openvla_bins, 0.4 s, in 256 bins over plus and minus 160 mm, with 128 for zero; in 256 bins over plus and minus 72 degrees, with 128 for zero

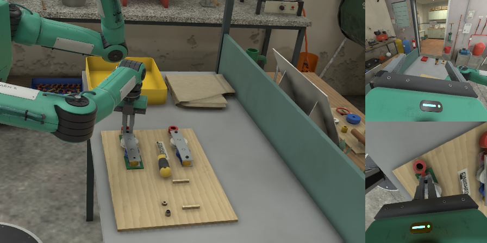R -183 24 1539, -11 87 48, 99 11 4, 9. L -141 -389 1284, 57 50 -65, -82 38 -43, 110. Camera 1665, 11 -87 -48

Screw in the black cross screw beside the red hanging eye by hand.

128 129 129 119 198 168 0 128 128 128 128 128 128 255
